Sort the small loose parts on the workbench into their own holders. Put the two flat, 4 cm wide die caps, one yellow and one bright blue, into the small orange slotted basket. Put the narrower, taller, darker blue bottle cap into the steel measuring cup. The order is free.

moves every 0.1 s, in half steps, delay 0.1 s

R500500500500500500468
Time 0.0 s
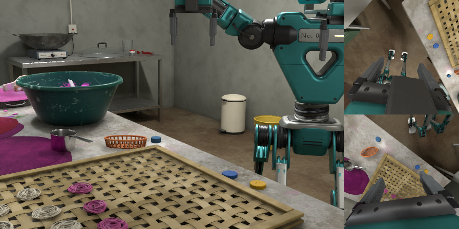C514 R514520529500600500598500482094e505472602 L603526493500600500402500518094e673483512

R495510506500502500500
R487528518500508500500
R476550530500512500500
R465568543500516500500
R464572545500518500500
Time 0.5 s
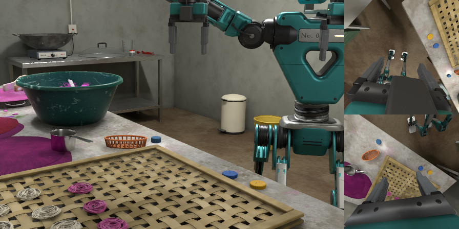C514 R510527534500600500597500475071e502478606 L603526493500600500402500518094e673483512

R466566541500518500500
R470562537502516501500e486560538
R476574530502518501500e500522536
R482586522502520501500
R502582501500520500500
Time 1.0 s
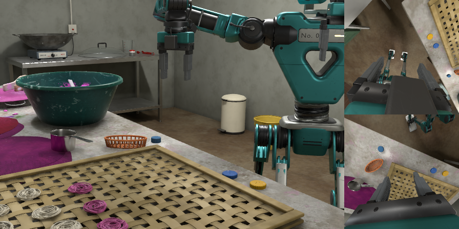C514 R503547544500600500591500459062e496495617 L603526493500600500402500518094e673483512

R526568471500518500500
R536554455502514501500
R530538462500512500500e485672441
R524526470500514500500e504632448
R528518467500510500500e509580446
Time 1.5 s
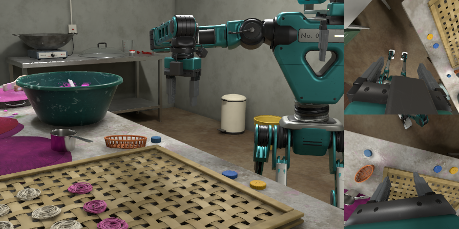C514 R509563537500600500584500446062e492520608 L603526493500600500402500518094e673483512

R528520467500508500500e509546455
R535528457500512500500e511536447
R548540439500518500500e515536429
R559546427500520500500e519532422
R560548425500520500500e522520421
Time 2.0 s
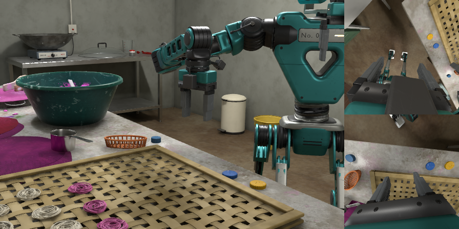C514 R519571523500600500576500435062e496536592 L603526493500600500402500518094e673483512

R559548427498520499500e527520424
R558552428498522499500
R554560433498522499500
R546570445500520500500
R532568462500516500500
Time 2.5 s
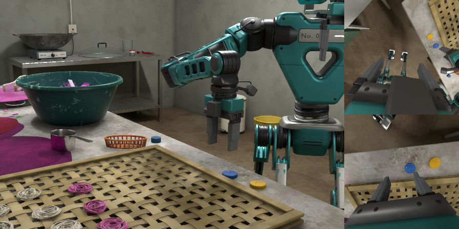C514 R535586504500600500562500422062e504544571 L603526493500600500402500518094e673483512

R518556478498512499500
R508534488498508499500
R502514496
hold
hold
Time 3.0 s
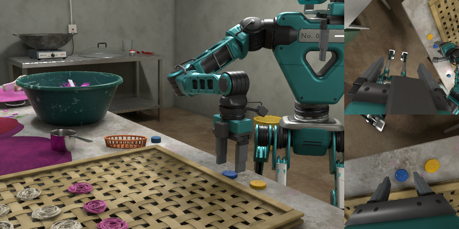C514 R538596499500600500555500417062e510549566 L603526493500600500402500518094e673483512

R500502500
R500512500
R501522503
R501524503
R500520500499500502473
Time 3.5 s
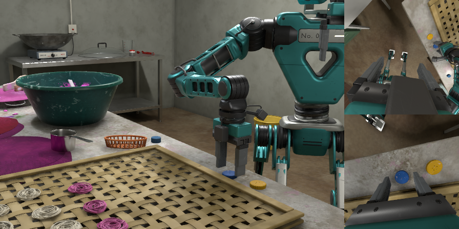C514 R539599500500600500555500417062e510550567 L603526493500600500402500518094e673483512

R501512498
R500506500
hold
hold
hold
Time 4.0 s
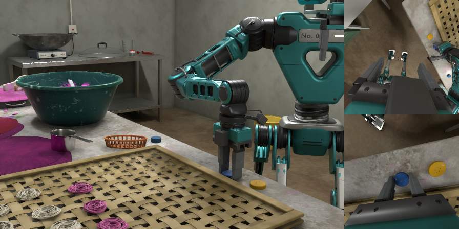C514 R538601500499600500555500417039e510551567 L603526493500600500402500518094e673483512

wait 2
R500480500500506500505
R496458503500514500500
R487446509500524500500
R479446516501532498500
R467458526501536498500
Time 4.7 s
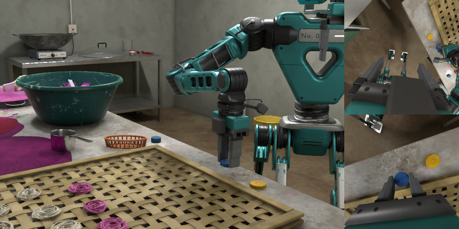C514 R537592501500600500544500410039e509549568 L603526493500600500402500518094e673483512

R456472534500538500500
R450486538500538500500
R449492539500538500500
R448496541500538500500e478488552
R448498541500538500500
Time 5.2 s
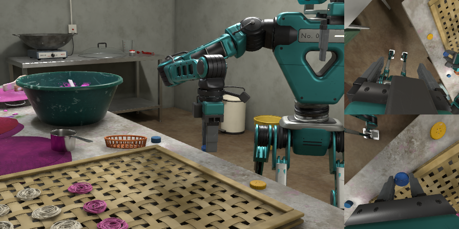C514 R524586511500600499509499400039e502544578 L603526493500600500402500518094e673483512

R446498540502538501500
R447496538502538501500
R449496539500538500500
R449498539500536500500
R449498539500536500500
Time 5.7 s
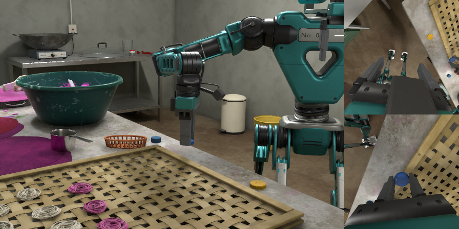C514 R510586522500600500473500404039e496538593 L603526493500600500402500518094e673483512

R446496540500538500500
R446496540500538500500
R449496539500538500500
R449496539500538500500
R448496541500538500500
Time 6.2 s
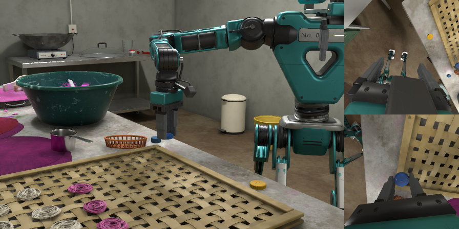C514 R496585533500600500440500420039e493525605 L603526493500600500402500518094e673483512

R448496541500536500500
R447498538500536500500
R449498539500538500500
R448496541500538500500
R448496541500538500500
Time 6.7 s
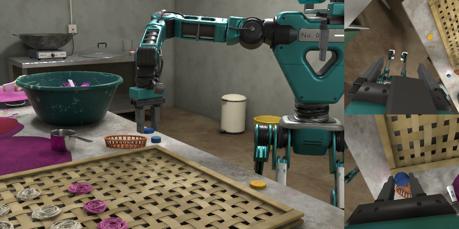C514 R481584544500600500416500446039e493508613 L603526493500600500402500518094e673483512

R447496538500538500500
R447496538500538500500
R448496541502536501500
R448500541502536501500
R450506538500536500500
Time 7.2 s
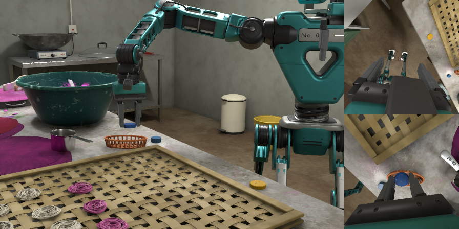C514 R467583555500600500402500479039e495499616 L603526493500600500402500518094e673483512

R460518531500534500500
R470524523500528500500
R485518513500516500500
hold
hold
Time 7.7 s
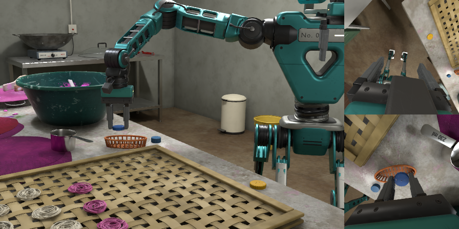C514 R459587561500600500400500503039e495499616 L603526493500600500402500518094e673483512

hold
hold
R503518499
R503536499
R503548499
R500546500
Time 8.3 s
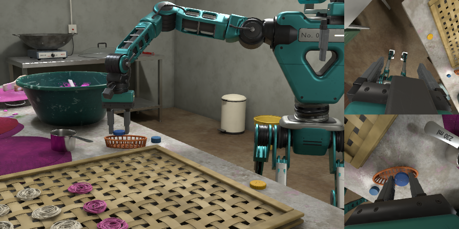C514 R459592561500600500400500503039e494501615 L603526493500600500402500518094e673483512

R500538500
R500526500500500500510
R500514500500500500505
R500506500
hold
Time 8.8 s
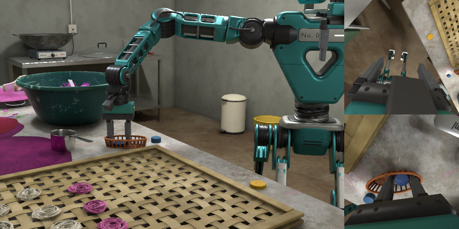C514 R459600561500600500400500503046e493506614 L603526493500600500402500518094e673483512

hold
hold
R500478500
R504454497
R516434486500506500500
R531428473500510500518
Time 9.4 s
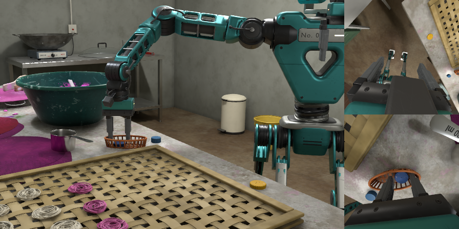C514 R459595561500600500400500503044e494503615 L603526493500600500402500518094e673483512

R554452455500512500500
R572482440502514501500
R583500432500514500500
R583502432500514500500
R583500432500516500500
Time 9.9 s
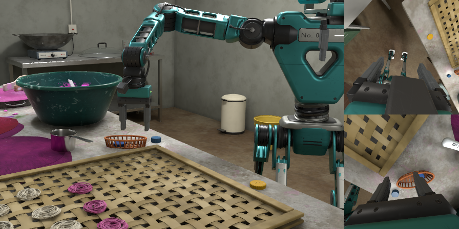C514 R475585548500600500401500514062e494503614 L603526493500600500402500518094e673483512

R583500432500516500500
R581502431498516499500e503612454
R584502430498514499500e512604437
R584500430500514500500
R583500432500514500500
